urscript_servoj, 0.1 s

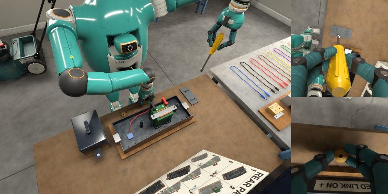R joints 94 29 -95 107 83 -67 1, 335 19 24, 0 3 -100, -13 99 3, 15, tips 0 -16 145, 12 15 145, -12 16 147. L joints 109 87 -72 103 -64 106 54, 391 318 364, 0 0 -100, 99 16 0, 13, tips 0 16 145, 12 -12 145, -12 -16 146. Torso joints 486. Base. Camera 704 -227 742, -46 31 -83, 47 88 6
servoj([1.6419, 0.5035, -1.6511, 1.8723, 1.4520, -1.1762, 0.0161]) # right
rq_move(225) # right
set_thumb([0.000, -0.016, 0.145]) # right
set_index([0.012, 0.015, 0.145]) # right
set_middle([-0.012, 0.016, 0.147]) # right
servoj([1.9055, 1.5106, -1.2595, 1.7998, -1.1217, 1.8469, 0.9432]) # left
rq_move(229) # left
set_thumb([0.000, 0.016, 0.145]) # left
set_index([0.012, -0.012, 0.145]) # left
set_middle([-0.012, -0.016, 0.146]) # left
set_torso([0.486])
set_base([0.000, 0.000, 0.0000])

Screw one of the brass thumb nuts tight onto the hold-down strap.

servoj([1.6578, 0.5144, -1.6360, 1.8842, 1.4735, -1.1891, -0.0122]) # right
rq_move(255) # right
set_thumb([0.000, -0.010, 0.143]) # right
set_index([0.012, 0.013, 0.144]) # right
set_middle([-0.012, 0.009, 0.145]) # right
rq_move(255) # left
set_thumb([0.000, -0.005, 0.135]) # left
set_index([0.012, -0.002, 0.141]) # left
set_middle([-0.012, 0.004, 0.137]) # left
set_base([0.000, 0.000, 0.0002])
